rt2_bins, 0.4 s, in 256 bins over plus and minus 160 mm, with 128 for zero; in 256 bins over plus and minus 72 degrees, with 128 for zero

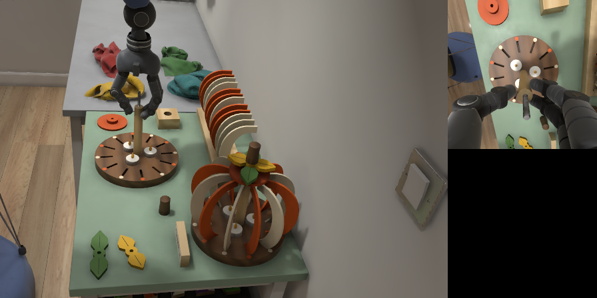R 634 -77 183, 0 1 -100, 99 -17 0, 22, tips 0 -23 177, 15 21 179, -15 22 178. Base. Camera 580 -1170 830, 23 79 -57, 97 -19 13

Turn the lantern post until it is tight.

0 128 128 128 128 128 128 255 128 131 127 128 126 127 128 125 127 128 128 128
